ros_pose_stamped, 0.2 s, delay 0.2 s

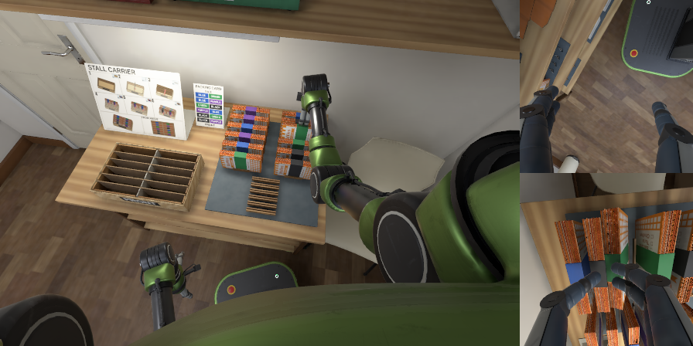R 681 -369 147, -5 2 -100, -91 41 5, 14, tips 0 -16 146, 12 15 146, -12 15 146. L 224 236 -14, 17 2 -98, -98 -10 -17, 126, tips 0 75 145, 12 -74 147, -12 -74 147. Base. Head -15 62. Camera 95 -17 904, 45 -12 -89, -26 -97 0
right_pose: {position: {x: 0.6808, y: -0.3692, z: 0.1470}, orientation: {x: 0.543, y: -0.839, z: -0.022, w: 0.014}}
right_gripper: {position: 0.0141}
right_thumb: {thumb_x: 0.0000, thumb_y: -0.0163, thumb_z: 0.1455}
right_index: {index_x: 0.0115, index_y: 0.0151, index_z: 0.1464}
right_middle: {middle_x: -0.0115, middle_y: 0.0147, middle_z: 0.1464}
left_pose: {position: {x: 0.2236, y: 0.2358, z: -0.0137}, orientation: {x: -0.739, y: 0.668, z: -0.057, w: 0.065}}
left_gripper: {position: 0.1261}
left_thumb: {thumb_x: 0.0000, thumb_y: 0.0752, thumb_z: 0.1454}
left_index: {index_x: 0.0115, index_y: -0.0741, index_z: 0.1465}
left_middle: {middle_x: -0.0115, middle_y: -0.0741, middle_z: 0.1465}
base: {forward: 0.0000, left: 0.0000, turn_left: 0.000}
head: {pan: -0.263, tilt: 1.085}

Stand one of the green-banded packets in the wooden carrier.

right_pose: {position: {x: 0.6781, y: -0.3685, z: 0.1351}, orientation: {x: 0.544, y: -0.839, z: -0.022, w: 0.014}}
right_gripper: {position: 0.0143}
right_thumb: {thumb_x: 0.0000, thumb_y: -0.0157, thumb_z: 0.1458}
right_index: {index_x: 0.0115, index_y: 0.0153, index_z: 0.1471}
right_middle: {middle_x: -0.0115, middle_y: 0.0153, middle_z: 0.1471}
left_pose: {position: {x: 0.2237, y: 0.2358, z: -0.0138}, orientation: {x: -0.739, y: 0.668, z: -0.058, w: 0.065}}
base: {forward: 0.0000, left: -0.0001, turn_left: 0.000}
